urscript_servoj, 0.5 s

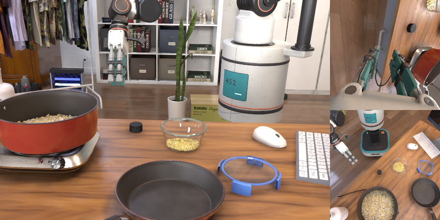R joints 21 44 149 29 79 24, 669 -110 205, 35 38 -86, 64 57 51, 34. Torso joints 70. Camera 1310 815 503, -64 -68 -35, -73 68 1
servoj([0.3584, 0.7634, 2.6030, 0.5091, 1.3710, 0.4177])
rq_move(183)
set_torso([0.070])

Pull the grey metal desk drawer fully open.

servoj([0.3272, 0.8408, 2.6620, 0.4786, 1.3442, 0.3989])
